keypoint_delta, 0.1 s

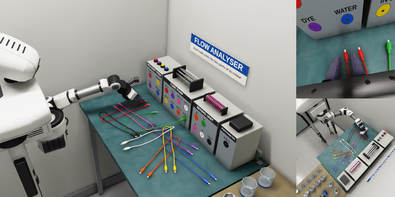R -44 993 1378, 60 72 36, 51 0 -86, 26. Base. Camera 1028, 0 58 81, 100 0 0

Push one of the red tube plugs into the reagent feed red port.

R507514504501500501501500501 B500500500
